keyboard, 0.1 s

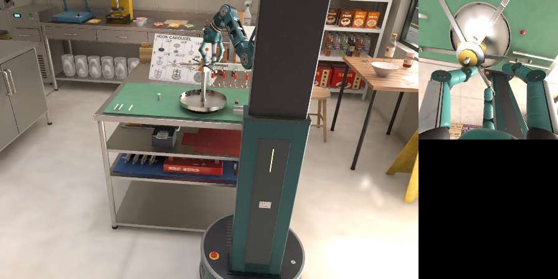R 30 479 1653, 0 100 0, 92 0 -39, 55, tips 0 -31 151, 33 19 152, -33 19 152. Base. Camera 1558, 2 49 87, 100 -4 0

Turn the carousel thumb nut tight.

> a5 w3 z7 thumb 0 -1 0
